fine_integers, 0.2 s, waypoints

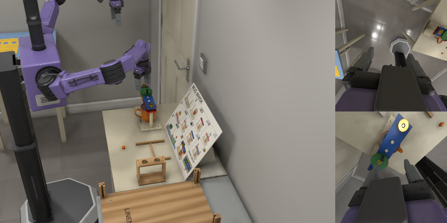R 527 -103 227, 1 0 -100, -79 -62 -1, 71. L 499 310 433, 0 0 -100, 0 -100 0, 94. Base. Camera 35 -1701 1227, 30 76 -57, 93 -35 3
52743,-10315,22703,-28200,13726,-106,7062,49905,31009,43299,31404,3,-7,9400,0,0,0

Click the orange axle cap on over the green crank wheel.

48666,-15364,20589,-28256,13747,35,6362,49925,30911,43312,31420,3,-1,9400,0,0,2
